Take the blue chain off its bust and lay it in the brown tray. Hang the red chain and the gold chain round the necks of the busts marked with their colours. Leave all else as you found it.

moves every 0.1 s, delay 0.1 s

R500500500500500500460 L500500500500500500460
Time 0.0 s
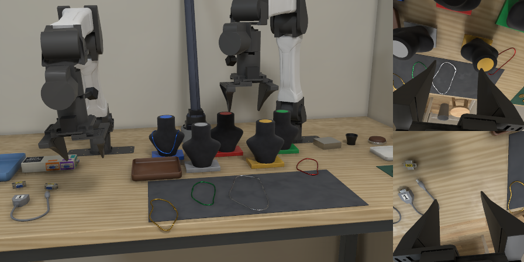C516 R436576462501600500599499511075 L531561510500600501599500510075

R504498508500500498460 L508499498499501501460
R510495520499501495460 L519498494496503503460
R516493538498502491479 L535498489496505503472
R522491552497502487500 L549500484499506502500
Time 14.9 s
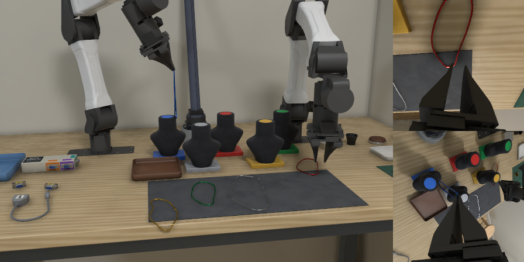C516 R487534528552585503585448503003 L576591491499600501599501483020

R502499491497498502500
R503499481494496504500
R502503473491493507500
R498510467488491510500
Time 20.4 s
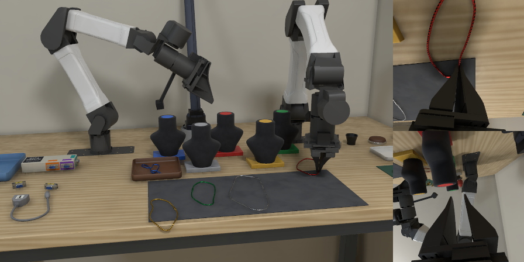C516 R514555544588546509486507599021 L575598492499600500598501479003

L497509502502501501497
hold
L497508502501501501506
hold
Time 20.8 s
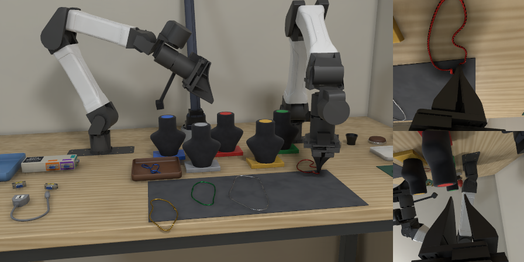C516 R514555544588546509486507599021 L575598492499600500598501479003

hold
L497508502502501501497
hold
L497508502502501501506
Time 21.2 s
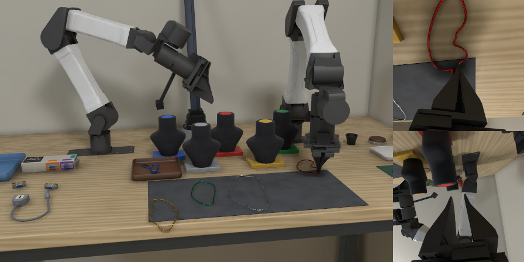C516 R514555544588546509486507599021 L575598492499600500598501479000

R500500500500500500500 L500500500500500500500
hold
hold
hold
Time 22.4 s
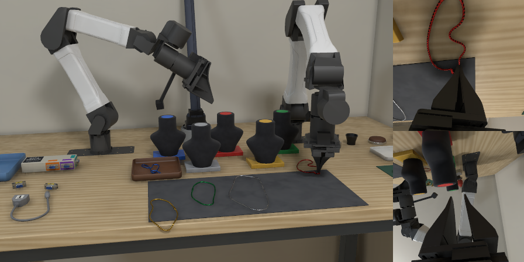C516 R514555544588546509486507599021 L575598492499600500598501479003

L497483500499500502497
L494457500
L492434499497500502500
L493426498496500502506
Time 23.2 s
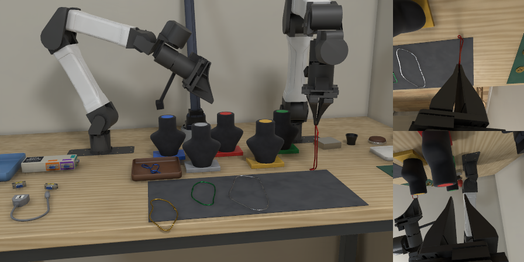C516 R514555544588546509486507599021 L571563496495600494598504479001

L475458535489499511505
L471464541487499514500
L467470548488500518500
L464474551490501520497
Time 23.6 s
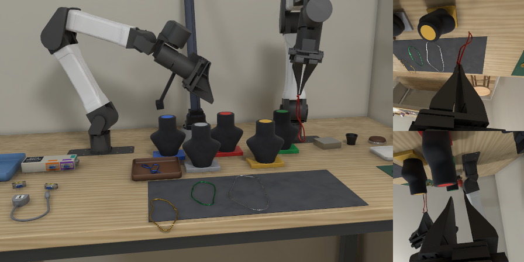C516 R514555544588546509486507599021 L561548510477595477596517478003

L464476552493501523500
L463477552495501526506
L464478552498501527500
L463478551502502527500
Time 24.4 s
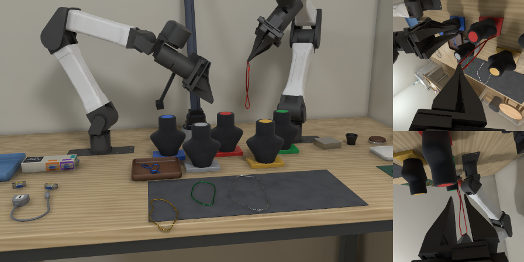C516 R514555544588546509486507599021 L532533544438577486578559480003

L467502512510499493500
L473508507507500495497
L481508503505501497500
hold
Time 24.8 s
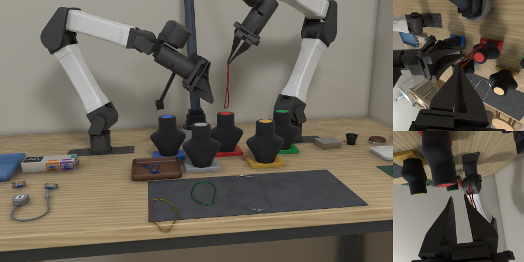C516 R514555544588546509486507599021 L522535548444583495582555487000

L497503499501500499506
hold
hold
L498502499500499499497
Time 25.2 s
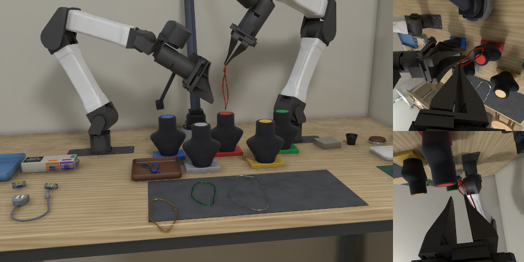C516 R514555544588546509486507599021 L522535548444583496583555487003

hold
L499502499500500500506
hold
hold
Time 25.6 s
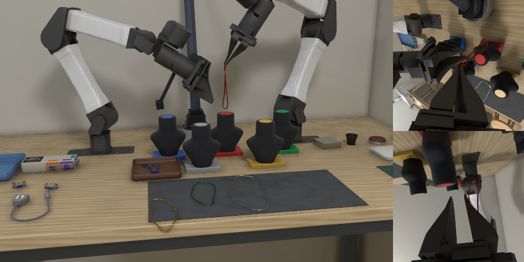C516 R514555544588546509486507599021 L522536548445583495583554487003

L498502499500500500497
hold
L499502499500500500506
hold
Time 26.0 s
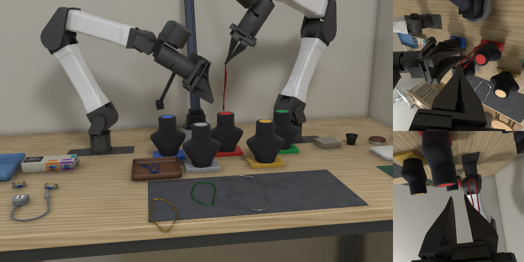C516 R514555544588546509486507599021 L522536548445583495583555487003

L499502499501500500497
hold
L499502500500500500506
hold
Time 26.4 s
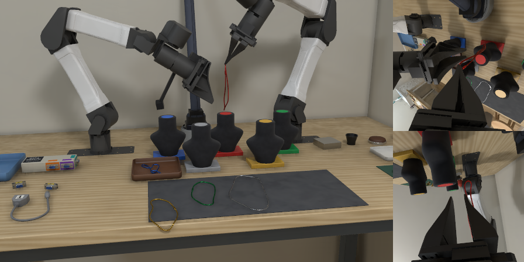C516 R514555544588546509486507599021 L522536548444583495583555487003

L499502499500500499497
hold
L499502499500500500505
hold
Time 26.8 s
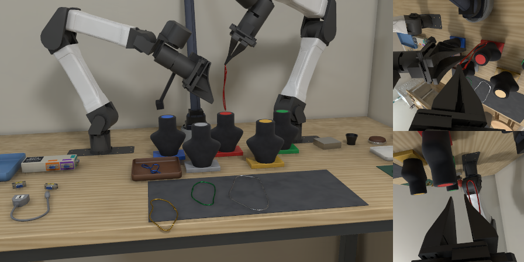C516 R514555544588546509486507599021 L522536548445583495583554487003

L499501500500500500497
hold
L500501499500500500505
L500501499500500500506
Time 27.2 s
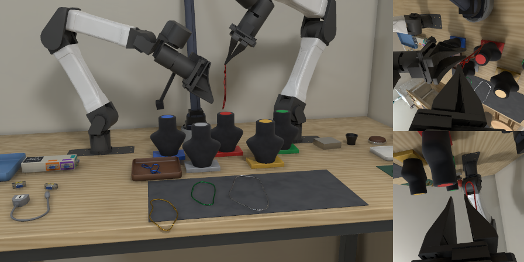C516 R514555544588546509486507599021 L522536548445583495583554487003

hold
hold
hold
hold
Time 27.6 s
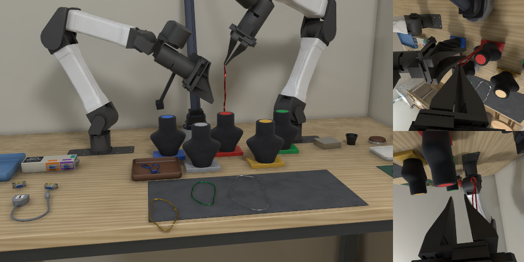C516 R514555544588546509486507599021 L522536548445583495583554487003

hold
hold
hold
hold
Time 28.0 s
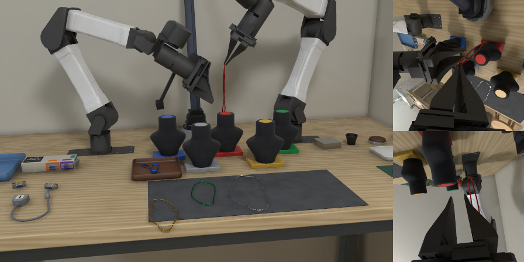C516 R514555544588546509486507599021 L522536548445583495583554487003

L499501500
hold
hold
hold
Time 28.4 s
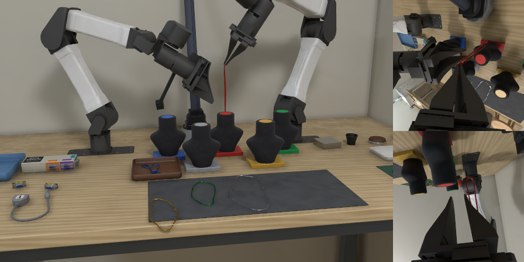C516 R514555544588546509486507599021 L522536548445583495583554487003

hold
hold
hold
hold
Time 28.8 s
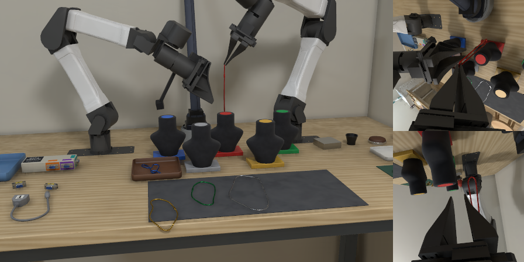C516 R514555544588546509486507599021 L522536548445583495583554487003

hold
hold
hold
hold
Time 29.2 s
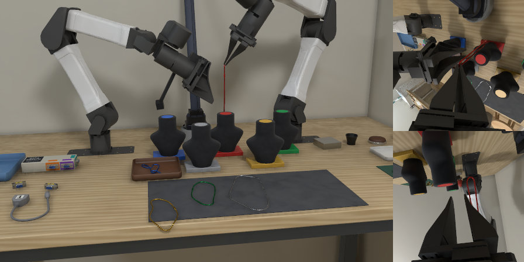C516 R514555544588546509486507599021 L522536548445583495583554487003

hold
hold
hold
hold
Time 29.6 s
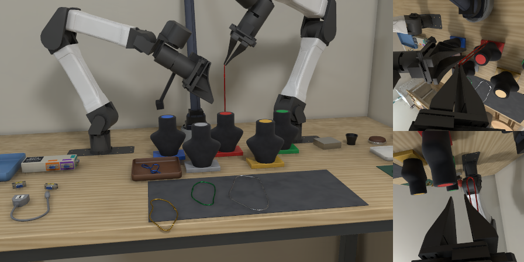C516 R514555544588546509486507599021 L522536548445583495583554487003

hold
hold
hold
hold
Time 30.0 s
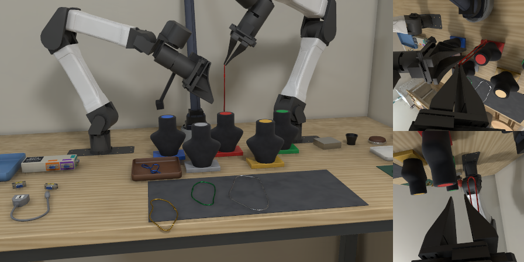C516 R514555544588546509486507599021 L522536548445583495583554487003

hold
hold
hold
hold
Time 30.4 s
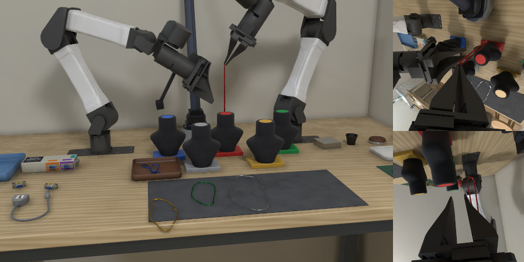C516 R514555544588546509486507599021 L522536548445583495583554487003

hold
hold
R506496503500500499500
R512492507
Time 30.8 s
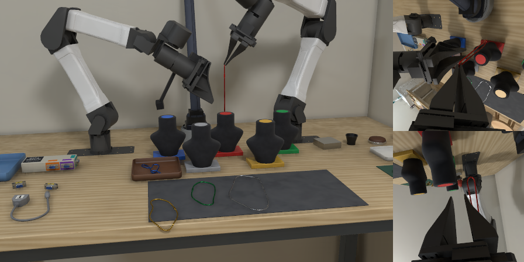C516 R514555544588546509486507599021 L522536548445583495583554487003

R519489511501501498500
R522488513501501498500
R523489512
R522490509
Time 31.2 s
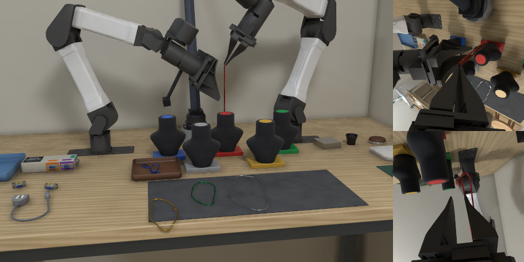C516 R521553549588546510486506599021 L522536548445583495583554487003

R518492505
R514494503
R510495501
hold
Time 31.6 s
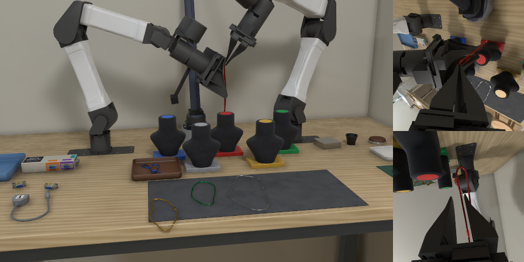C516 R525552550588547510486506599021 L522536548445583495583554487003

hold
hold
hold
hold
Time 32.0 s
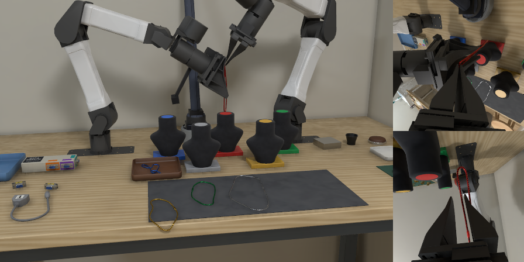C516 R525552550588547510486506599021 L522536548445583495583554487003

hold
hold
hold
hold
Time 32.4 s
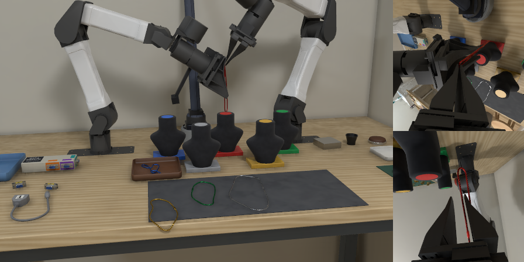C516 R525552550588547510486506599021 L522536548445583495583554487003

hold
hold
hold
hold
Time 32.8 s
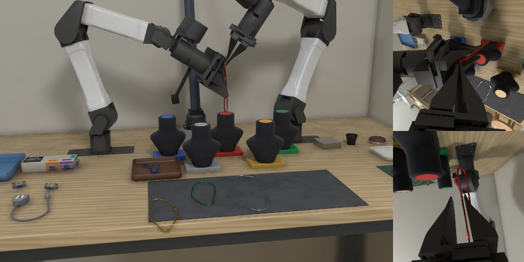C516 R525552550588547510486506599021 L522536548445583495583554487003

hold
hold
hold
hold
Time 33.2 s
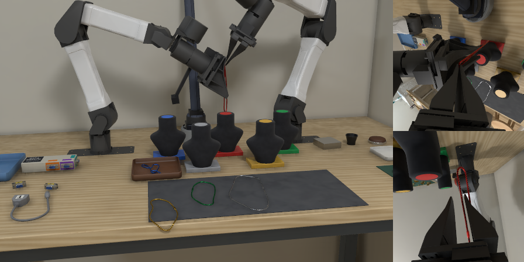C516 R525552550588547510486506599021 L522536548445583495583554487003

R505495500500501498485
hold
hold
hold
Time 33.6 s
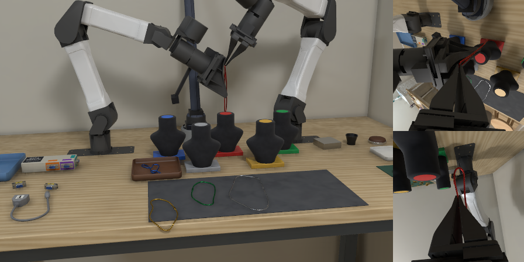C516 R525552551588547510485506599003 L522536547445583494583554487003

hold
R502497496503504501500 L500503502502499502500
R498501494506508505500 L502508502503497503500
R494503493511511510500 L505517502504495504500
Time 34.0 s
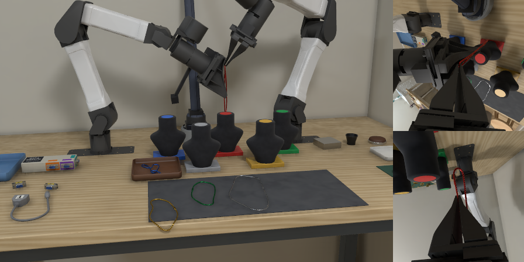C516 R524553550586549509488502599003 L522537547444583495583555489003

R492504494515513513500 L506525501505493503500
R491505494518514515500 L506530499505492502500
R489507494518515516500 L505532498505492502500
R489508492517514516500 L506532496505492502500
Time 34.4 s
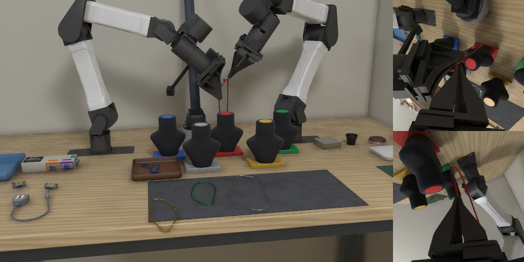C516 R520555548578563507508479597003 L525548547444582494582557500003

R490509490516513515500 L507530494504493502500
R494508484512510512500 L506526487504495501500
R498507479508507508500 L504522481504497501500
R502506473 L503515473502498501500
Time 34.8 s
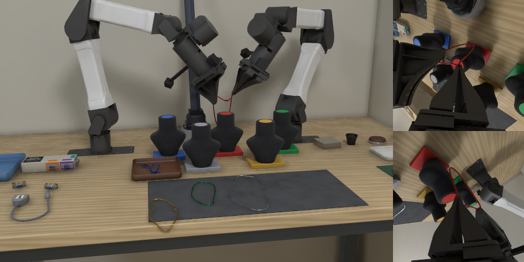C516 R517559544569572508524467591003 L527558543444582494582557509003

R505504469501501502500 L503507469500500501500
R507504469 L503507470
R510506473499499499500 L502509473500501501500
R508515480500499499500 L500516479
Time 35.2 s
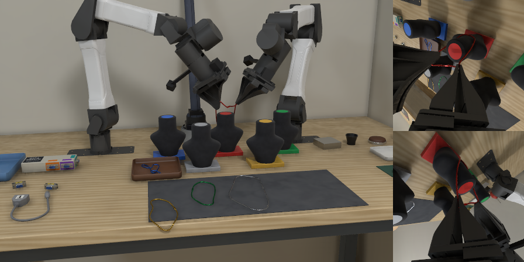C516 R519561532567574507527466590003 L528562533444583495582556511003

R506523487501500500500 L499523486
R503527493501500501500 L499527493500500501500
R501526498 L500525498
R501518500 L500517500
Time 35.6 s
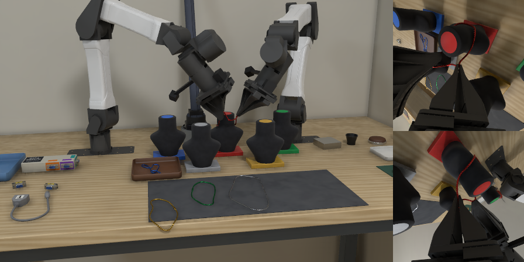C516 R521569528568573507527466590003 L528571527444582494582557511003

hold
hold
R500506500
hold
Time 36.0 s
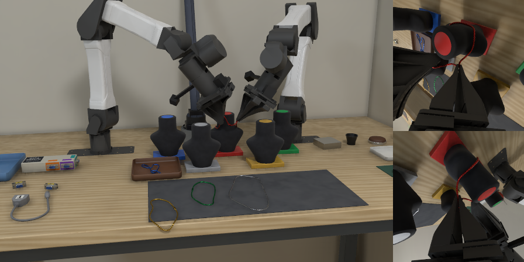C516 R521570527567574507528466590003 L528572528444582494582557511003

hold
hold
hold
hold
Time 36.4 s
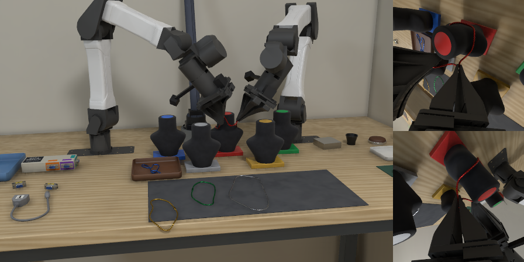C516 R521570527567574507528466590003 L528572528444582494582557511003

hold
hold
hold
hold
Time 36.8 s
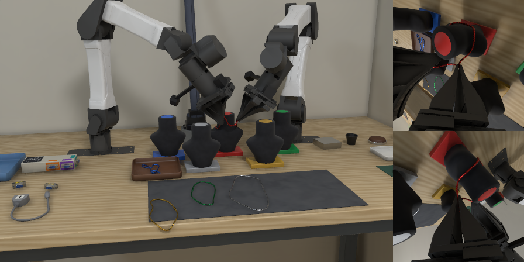C516 R521570527567574507528466590003 L528572528444582494582557511003

hold
hold
hold
hold
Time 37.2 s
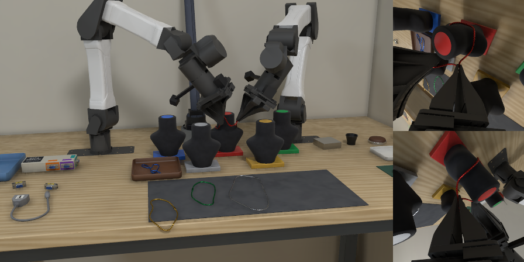C516 R521570527567574507528466590003 L528572528444582494582557511003

hold
hold
hold
hold
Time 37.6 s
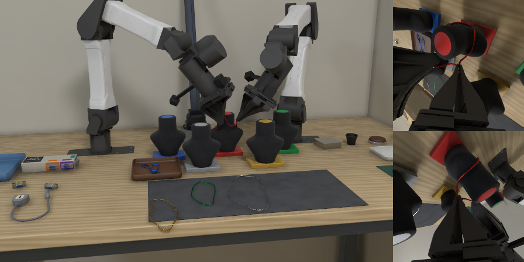C516 R521570527567574507528466590003 L528572528444582494582557511003

hold
hold
hold
hold
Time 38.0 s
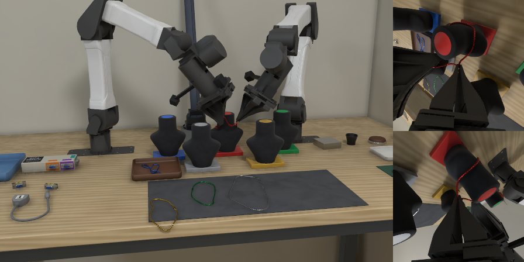C516 R521570527567574507528466590003 L528572528444582494582557511003

hold
R500505500500499501512 L500503500501501501512
hold
hold
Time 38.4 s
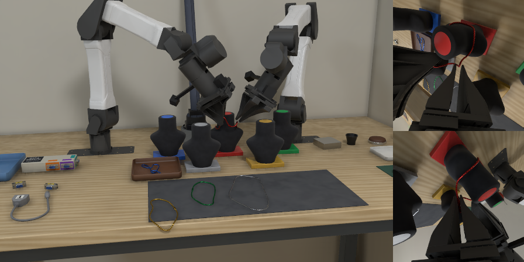C516 R521571528567574507527466590015 L528573527443582494582557511015

hold
hold
hold
hold
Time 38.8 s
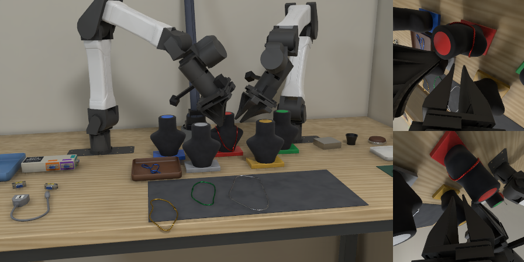C516 R521571527567574507528466590015 L528573527443582494582557511015

hold
hold
hold
hold
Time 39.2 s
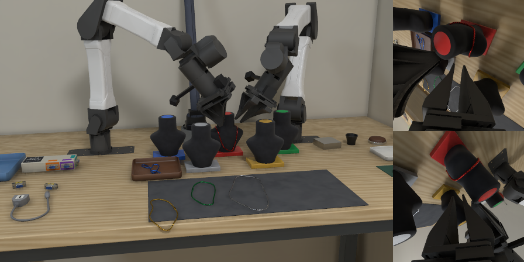C516 R521571527567574507528466590015 L528573527443582494582557511015

hold
hold
hold
hold
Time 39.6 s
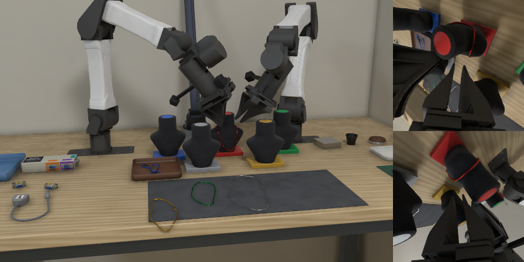C516 R521571527567574507528466590015 L528573527443582494582557511015

hold
hold
hold
hold
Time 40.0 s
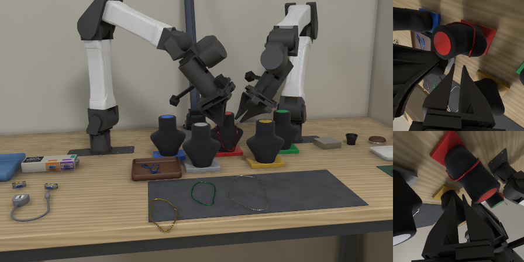C516 R521571527567574507528466590015 L528573527443582494582557511015

hold
hold
hold
hold
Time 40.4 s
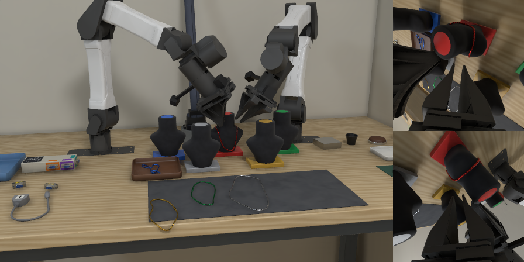C516 R521571527567574507528466590015 L528573527443582494582557511015

hold
hold
hold
hold
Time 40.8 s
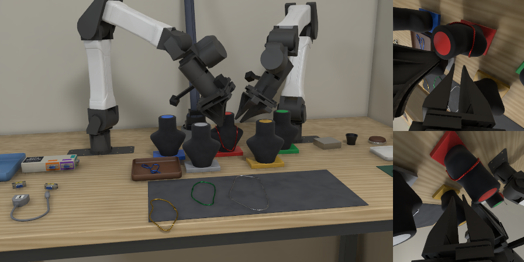C516 R521571527567574507528466590015 L528573527443582494582557511015

hold
hold
hold
R497488499500499499500 L502488501499500501500
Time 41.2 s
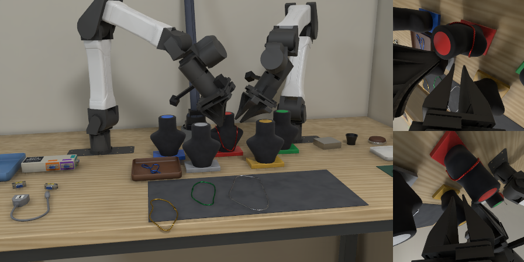C516 R521571527567574507528466590015 L528573527443582494582557511015

R494474497500500499506 L506474501497501502506
R488464488499502500500 L511464500492505503500
R483463476499505502500 L514464497485510503500
R478475458499510507500 L517475496477516503500
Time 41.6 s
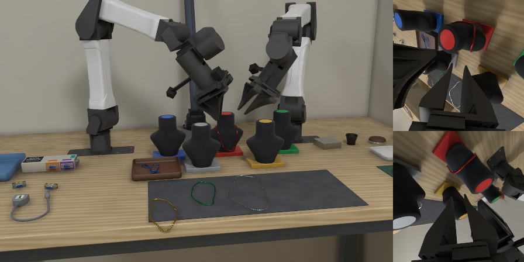C516 R517564525565576506530467589021 L531565528442581492581558505021

R476489445499513512500 L520486496471521503500
R474499437499515516500 L521491495466525503500
R473505435499516517500 L521494495465527503500
R473511436500516517500 L521497497465527502500
